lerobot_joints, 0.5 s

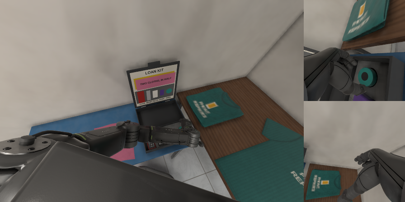R joints -25 147 55 74 118 -80 31, 530 -220 731, 0 0 -100, 100 0 0, 81, tips 13 -10 103, 18 89 104, 3 90 105, -11 90 102, -24 88 86. L joints 34 -4 -83 71 -10 -80 72, 444 -95 57, 11 23 -97, -99 13 -8, 49, tips 12 -8 105, 18 -70 105, 3 -70 105, -11 -70 102, -23 -72 92. Torso joints 865. Base. Head 16 54. Camera 123 18 745, 56 16 -81, 28 -96 0
{"right_j1.pos": -24.9, "right_j2.pos": 146.7, "right_j3.pos": 55.1, "right_j4.pos": 74.3, "right_j5.pos": 117.7, "right_j6.pos": -79.9, "right_j7.pos": 31.3, "right_grip.pos": 100, "right_thumb_x.pos": 12.5, "right_thumb_y.pos": -10.4, "right_thumb_z.pos": 103.3, "right_index_x.pos": 17.7, "right_index_y.pos": 89.0, "right_index_z.pos": 104.3, "right_middle_x.pos": 3.3, "right_middle_y.pos": 89.6, "right_middle_z.pos": 105.3, "right_ring_x.pos": -10.5, "right_ring_y.pos": 89.9, "right_ring_z.pos": 102.2, "right_little_x.pos": -23.7, "right_little_y.pos": 87.8, "right_little_z.pos": 85.8, "left_j1.pos": 34.2, "left_j2.pos": -3.8, "left_j3.pos": -83.4, "left_j4.pos": 70.6, "left_j5.pos": -10.2, "left_j6.pos": -79.6, "left_j7.pos": 71.9, "left_grip.pos": 61, "left_thumb_x.pos": 12.2, "left_thumb_y.pos": -8.2, "left_thumb_z.pos": 104.6, "left_index_x.pos": 18.0, "left_index_y.pos": -69.7, "left_index_z.pos": 105.1, "left_middle_x.pos": 3.3, "left_middle_y.pos": -69.6, "left_middle_z.pos": 105.2, "left_ring_x.pos": -10.8, "left_ring_y.pos": -70.5, "left_ring_z.pos": 102.4, "left_little_x.pos": -23.4, "left_little_y.pos": -71.9, "left_little_z.pos": 91.6, "t1.pos": 864.7, "forward.pos": 0.0, "left.pos": 0.0, "turn_left.pos": 0.0, "pan.pos": 16.0, "tilt.pos": 54.5}

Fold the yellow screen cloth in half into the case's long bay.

{"right_j1.pos": -24.9, "right_j2.pos": 146.6, "right_j3.pos": 55.1, "right_j4.pos": 74.4, "right_j5.pos": 117.7, "right_j6.pos": -79.8, "right_j7.pos": 31.3, "right_grip.pos": 100, "right_thumb_x.pos": 12.5, "right_thumb_y.pos": -10.3, "right_thumb_z.pos": 103.3, "right_index_x.pos": 17.8, "right_index_y.pos": 89.0, "right_index_z.pos": 104.3, "right_middle_x.pos": 3.3, "right_middle_y.pos": 89.6, "right_middle_z.pos": 105.3, "right_ring_x.pos": -10.6, "right_ring_y.pos": 89.9, "right_ring_z.pos": 102.2, "right_little_x.pos": -23.7, "right_little_y.pos": 87.8, "right_little_z.pos": 85.8, "left_j1.pos": 45.5, "left_j2.pos": -3.4, "left_j3.pos": -97.7, "left_j4.pos": 72.7, "left_j5.pos": 3.7, "left_j6.pos": -81.0, "left_j7.pos": 82.6, "left_grip.pos": 53, "left_thumb_x.pos": 13.2, "left_thumb_y.pos": -14.2, "left_thumb_z.pos": 104.6, "left_index_x.pos": 18.0, "left_index_y.pos": -67.7, "left_index_z.pos": 105.0, "left_middle_x.pos": 3.3, "left_middle_y.pos": -68.7, "left_middle_z.pos": 105.2, "left_ring_x.pos": -10.8, "left_ring_y.pos": -68.5, "left_ring_z.pos": 102.4, "left_little_x.pos": -23.4, "left_little_y.pos": -69.9, "left_little_z.pos": 91.6, "t1.pos": 865.3, "forward.pos": 0.0, "left.pos": -0.1, "turn_left.pos": 0.0, "pan.pos": 16.0, "tilt.pos": 54.4}
